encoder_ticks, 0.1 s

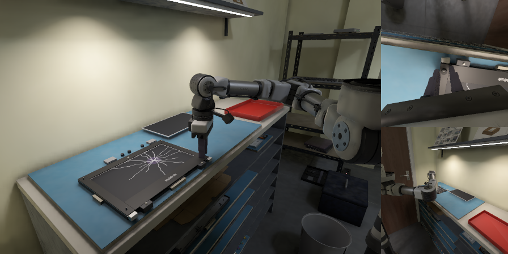R joints 67 90 -80 123 -84 99 -139, 640 -38 42, 0 0 -100, -27 96 0, 22. Torso joints 579. Base. Camera 337 512 376, 50 -79 -36, -85 -53 -2
2805,3077,1143,3445,1093,3169,470,22,579,0,0,2048

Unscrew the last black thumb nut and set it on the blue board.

2808,3096,1132,3444,1103,3150,827,22,579,0,0,2048
